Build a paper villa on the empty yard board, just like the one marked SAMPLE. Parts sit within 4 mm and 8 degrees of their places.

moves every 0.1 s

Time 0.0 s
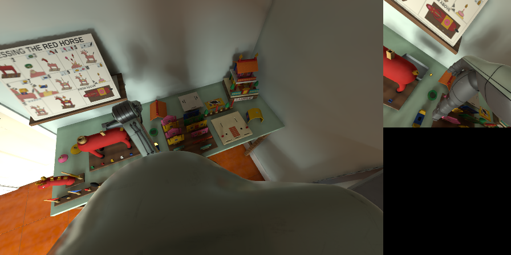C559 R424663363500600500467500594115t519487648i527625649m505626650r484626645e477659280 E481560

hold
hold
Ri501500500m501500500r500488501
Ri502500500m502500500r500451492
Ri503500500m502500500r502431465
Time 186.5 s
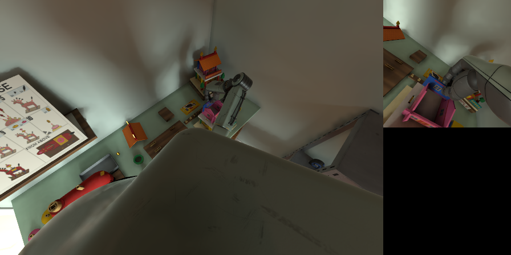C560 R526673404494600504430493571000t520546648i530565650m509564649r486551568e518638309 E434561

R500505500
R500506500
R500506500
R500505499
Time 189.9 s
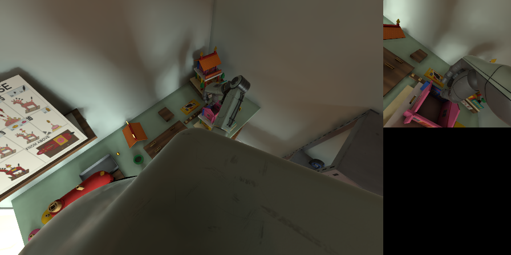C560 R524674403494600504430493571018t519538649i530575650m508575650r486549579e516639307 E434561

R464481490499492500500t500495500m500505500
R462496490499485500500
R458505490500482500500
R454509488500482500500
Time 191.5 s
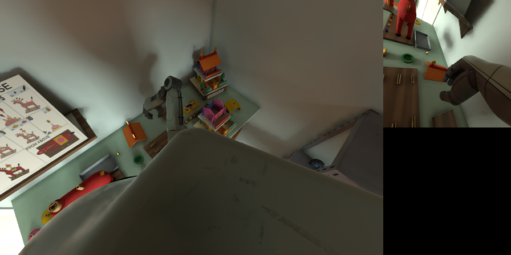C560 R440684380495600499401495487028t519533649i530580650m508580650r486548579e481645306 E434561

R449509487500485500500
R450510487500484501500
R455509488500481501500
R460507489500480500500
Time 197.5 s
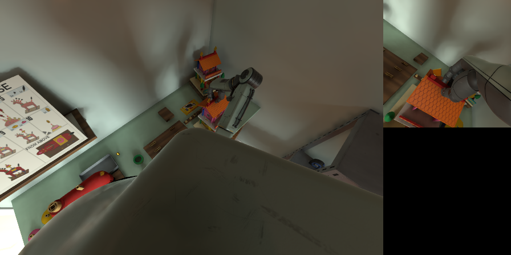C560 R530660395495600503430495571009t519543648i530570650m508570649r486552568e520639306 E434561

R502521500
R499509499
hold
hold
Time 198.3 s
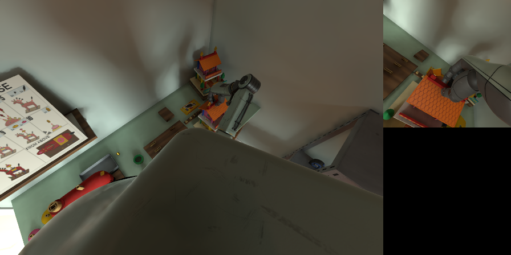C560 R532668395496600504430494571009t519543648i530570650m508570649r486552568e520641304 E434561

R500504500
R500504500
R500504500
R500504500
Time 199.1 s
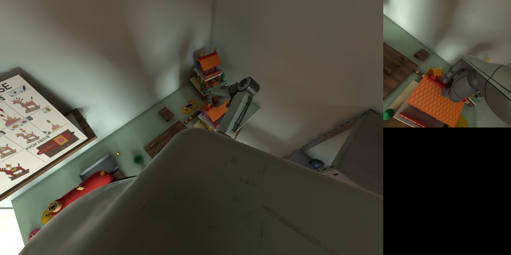C560 R532671395495600505430493571009t519543648i530570650m508570649r486552568e519641303 E434561

Rt501512496i499494498m500494498
R500499499t500504499i500498499m500498499
Rt500499500i500501500m500501500
hold
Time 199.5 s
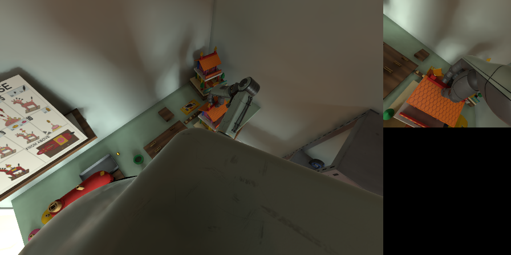C560 R532671395495600505430493571011t519541648i531571650m508571650r486552568e519641303 E434561

R500500500t500499500i500501500m500501500
Ri500501500
Rt500497500i500503500m500503500
Rt500492500i500507500m500507500r500498504
Rr500499506
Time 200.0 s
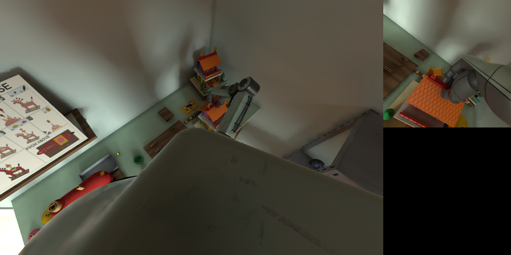C560 R532671395495600505430493571020t519537648i531576650m508576650r486551569e519641303 E434561

Rr500499506
R500498500r500499506
R500488500r500498505
R500475500r500498504
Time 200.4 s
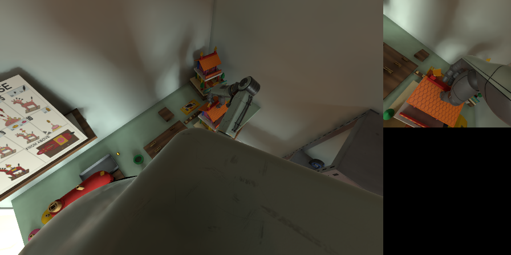C560 R532670395495600504430493571028t519533648i531579650m508579650r486550576e519641303 E434561

R500462500r500499503
R498457497
R487465486501499502500
R475478474502499503500
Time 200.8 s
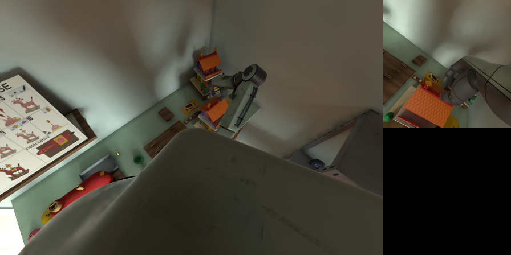C560 R530652392494600506430492571028t519532648i531579650m508579650r486548580e521639306 E434561

R467491465502500504500
R465498462503500504500
R464501462503500504500
R464501463503500505500
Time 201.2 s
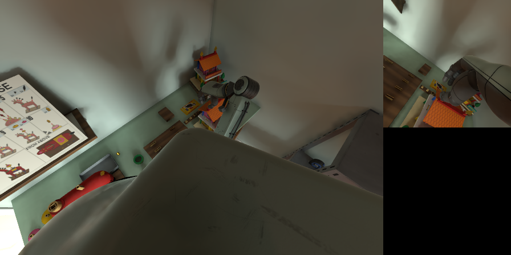C560 R517649379491599511431486571028t519532648i531579650m508579650r486548580e513649293 E434561

R464502463503499505500
R465502462502499504500
R465501462502500504500
R466501464503500505500
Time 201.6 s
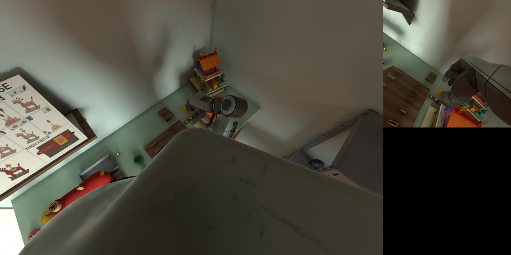C560 R500649361485597516432478570028t519532648i531579650m508579650r486548580e503658277 E434561

R472501470502499504500
R480501479501499503500
R489501490
R497501497
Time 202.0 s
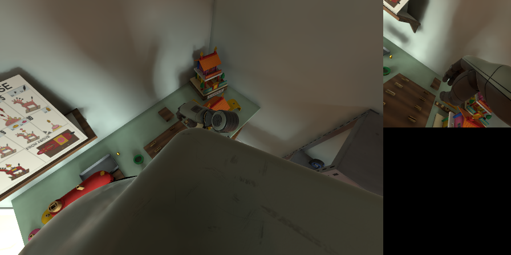C560 R491649352481596519432473569028t519532648i531579650m508579650r486548580e498661267 E434561

R500501500
hold
R500500500500500500500
hold
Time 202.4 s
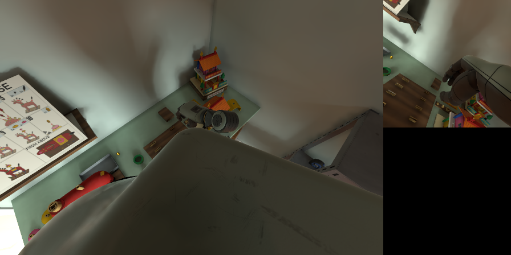C560 R491650351480596519432473568028t519532648i531579650m508579650r486548580e498661267 E434561

hold
hold
hold
hold
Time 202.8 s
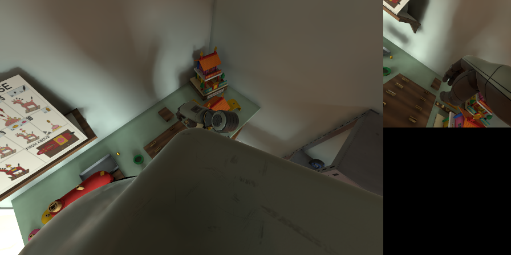C560 R491650351480596519432473569028t519532648i531579650m508579650r486548580e498661267 E434561

hold
hold
hold
hold
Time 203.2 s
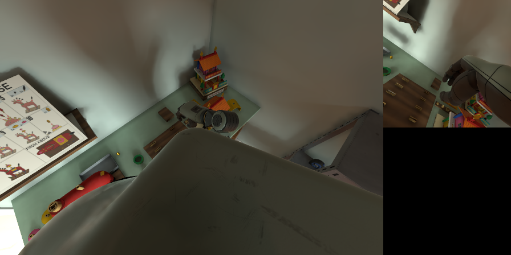C560 R491650351480596519432473569028t519532648i531579650m508579650r486548580e498661267 E434561

done
